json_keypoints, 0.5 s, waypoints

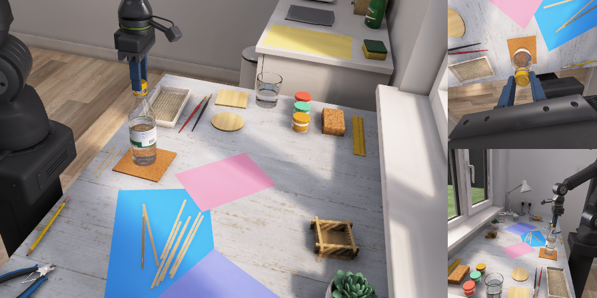R 136 -267 232, 0 0 -100, -100 -9 0, 30. Camera -655 -639 693, 79 16 -60, 25 -97 7
{"arm": {"points": [135.6, -266.3, 352.2, 161.0, -264.3, 232.2, 111.0, -268.9, 232.1]}}

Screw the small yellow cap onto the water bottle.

{"arm": {"points": [135.8, -266.4, 347.2, 145.5, -270.4, 227.3, 126.7, -263.5, 227.2]}}
